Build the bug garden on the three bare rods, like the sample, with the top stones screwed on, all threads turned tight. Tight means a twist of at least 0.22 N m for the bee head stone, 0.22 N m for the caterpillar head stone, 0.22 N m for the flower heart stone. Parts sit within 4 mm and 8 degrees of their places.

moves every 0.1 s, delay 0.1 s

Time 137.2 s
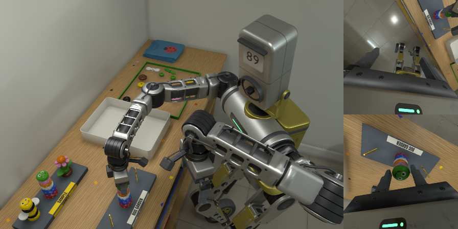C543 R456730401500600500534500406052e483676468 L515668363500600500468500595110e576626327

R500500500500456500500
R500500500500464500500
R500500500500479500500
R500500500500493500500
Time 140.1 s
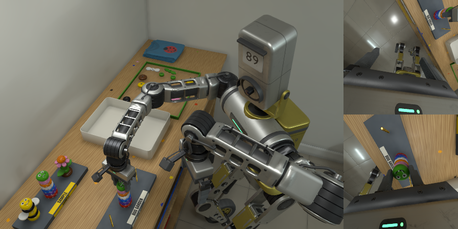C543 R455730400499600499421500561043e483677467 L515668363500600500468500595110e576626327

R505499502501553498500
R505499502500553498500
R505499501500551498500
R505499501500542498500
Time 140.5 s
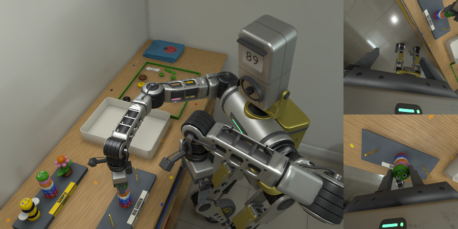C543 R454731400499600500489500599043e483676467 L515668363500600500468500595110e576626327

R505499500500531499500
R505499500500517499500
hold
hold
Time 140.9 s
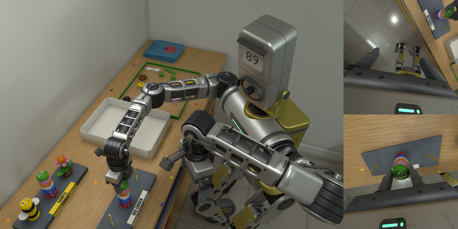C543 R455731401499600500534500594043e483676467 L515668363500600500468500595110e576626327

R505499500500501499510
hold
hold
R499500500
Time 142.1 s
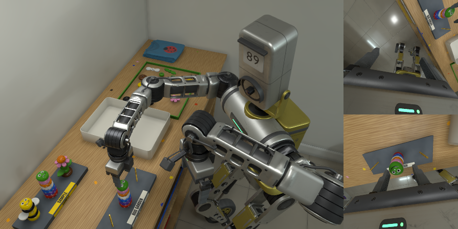C543 R456722406499600500537501593061e482671474 L515668363500600500468500595110e576626327

R498504555502503503500
R498507555502503503500
R499508554502503503500
R499508554502503504500
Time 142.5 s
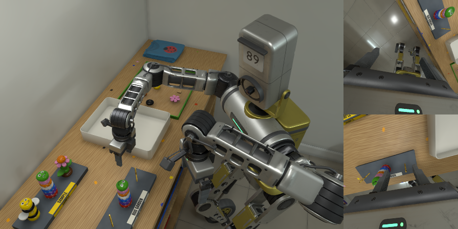C543 R455722429493600503541500591061e482671496 L515668363500600500468500595110e576626327

R499508554502503503500
R499508554502503503500
R499509554502503503500
R499508555502504503500
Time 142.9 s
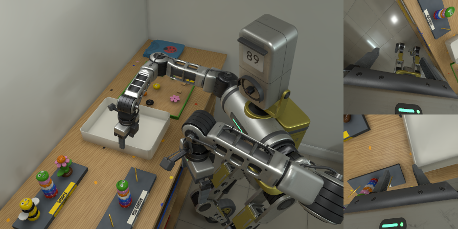C543 R454725453488599505545501589061e488673517 L515668363500600500468500595110e576626327

R499508555503504503500
R499508554503503503500
R499508554502503503500
R499507554502503503500
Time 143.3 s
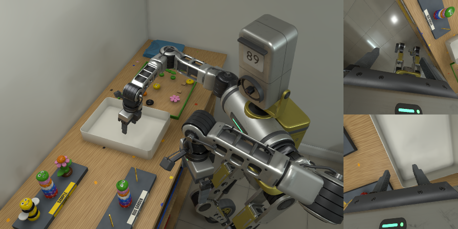C543 R454729477484598510550500587061e500675534 L515668363500600500468500595110e576626327

R499507554502503503500
R499507554502503504500
R500508554503503504500
R500508554503503503500
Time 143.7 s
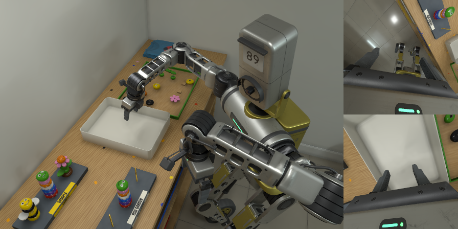C543 R453732501479597513554500584061e514677547 L515668363500600500468500595110e576626327

R500508554502503503500
R500507555502503503500
R500507555503503503500
R500508554503504503500e525502508
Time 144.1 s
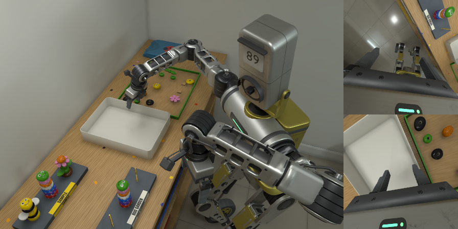C543 R453736525475595517557500582061e528678554 L515668363500600500468500595110e576626327

R501508554502504503500e523504507 Le500501501
R501507555502503503500e520503505
R501507554503503503500e516500503
R501508554503503503500e513501502
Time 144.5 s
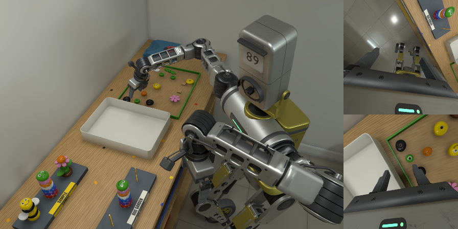C543 R454739549472594522561500579061e538679557 L515668363500600500468500595110e576626327

R501507554502503504500
R501507554502503503500
R502508555503503503500
R501508554503503503500
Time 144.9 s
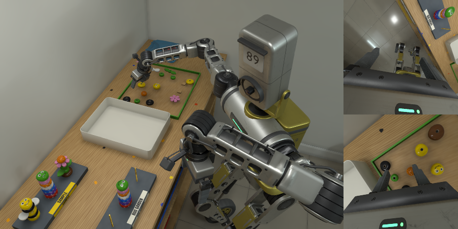C543 R454743573469591526565500576061e542679558 L515668363500600500468500595110e576626327

R502508554503503503500
R501508554503503503500
R501509554503503503500
R502511550503503502500
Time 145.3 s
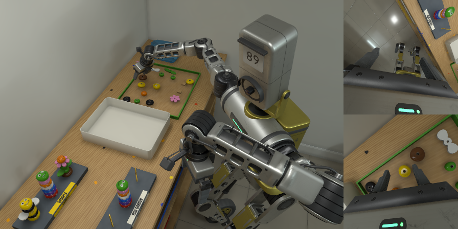C543 R455746598466589531568500573061e539679557 L515668363500600500468500595110e576626327

R501515537502502502500
R500518522
R500515510501501501500
R499509503
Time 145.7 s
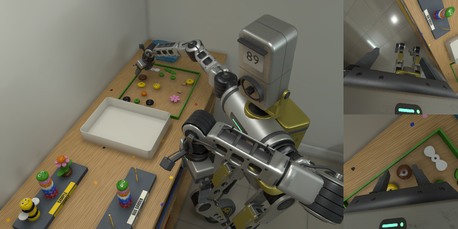C543 R456752614465587534570500571061e529680554 L515668363500600500468500595110e576626327

R500504500
R500502499
hold
hold
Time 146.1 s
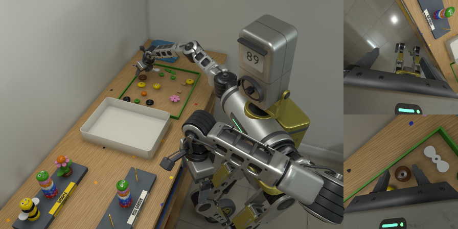C543 R456755615465587535571500571061e527681554 L515668363500600500468500595110e576626327

hold
R501502499
R502503498
R503506499
R502510499
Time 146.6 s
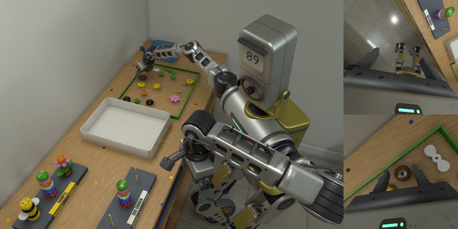C543 R456756615465587535571500571061e528681554 L515668363500600500468500595110e576626327

R500512499
R500512499
R501509500
R500506500
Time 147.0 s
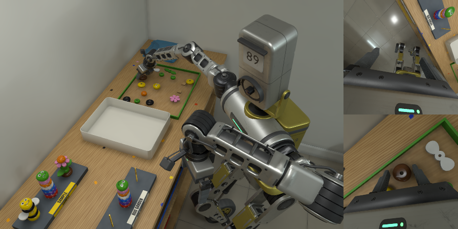C543 R456760614465587535571500571061e526682553 L515668363500600500468500595110e576626327

R500503500
hold
hold
R500500500500500500492
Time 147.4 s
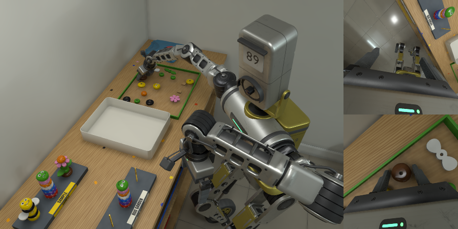C543 R457762614465587535571500571061e525682552 L515668363500600500468500595110e576626327

hold
R500500500500500500492
hold
hold
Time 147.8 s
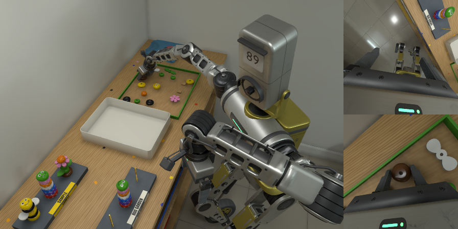C543 R457762614465587535571500571052e525682552 L515668363500600500468500595110e576626327

hold
R500492500500500500492
R499484497500499500500
R495480483500496500500
R490478468500491500500
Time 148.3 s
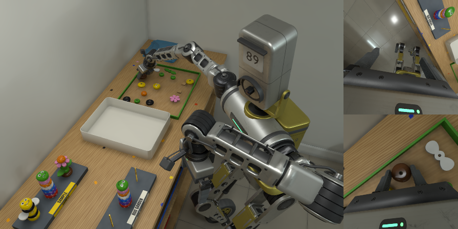C543 R456759614465587535570500571051e527681554 L515668363500600500468500595110e576626327

R485480457500488500500
R484484451500486500500
R484487447500485500500
R485488446500485500500
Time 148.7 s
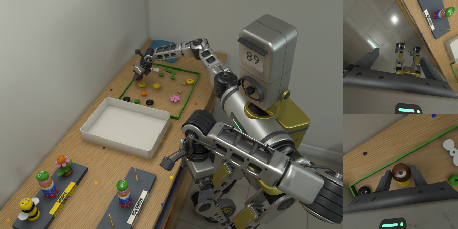C543 R451751596459587529558500582051e537679557 L515668363500600500468500595110e576626327

R487489446500486500500e506501500
R488489445499486500500e503502500
R490489445499485500500e501501499
R492490445500485500500e498500499
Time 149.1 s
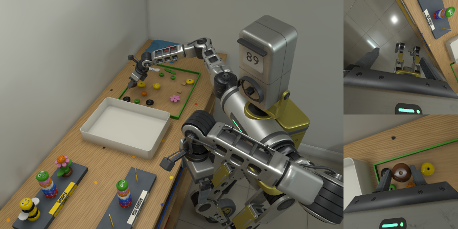C543 R445745572454586520539500592051e540679557 L515668363500600500468500595110e576627327

R494491444500486500500e496501499
R494491444499486500500
R496492444499485500500
R499493444500485500500
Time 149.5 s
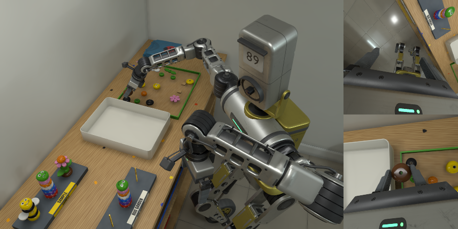C543 R442741548451586509518500598051e538679557 L515668363500600500468500595110e576626327

R501494443500485500500
R502494443500485500500
R503493444500485500500
R505493444499485499500
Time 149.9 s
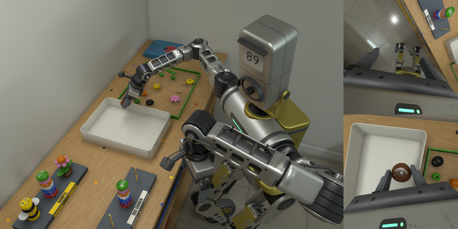C543 R442738523450586498495499600051e533678556 L515668363500600500468500595110e576626327

R507493444499485499500
R508494444500485500500
R510493444500485500500
R512493445500484500500e478498490
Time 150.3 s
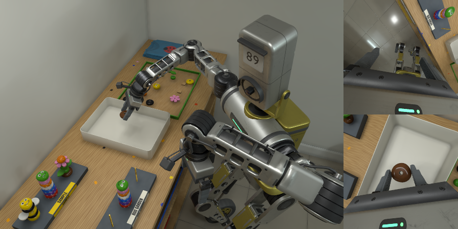C543 R445735498452587486472500596051e525679553 L515668363500600500468500595110e576626327

R513492445499484500500e477496488 Le500499499
R515493446499484500500e475497486
R517493446500484500500e475499483
R519493447500484500500e475498481
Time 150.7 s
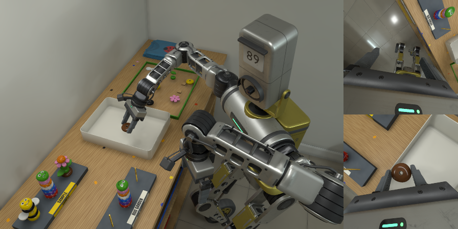C543 R451732474457587475450500586051e515678547 L515668363500600500468500595110e576626327

R520493447500484500500e474497480
R522493448500483500500e474495477
R523493449500483500500
R523494451499484500500
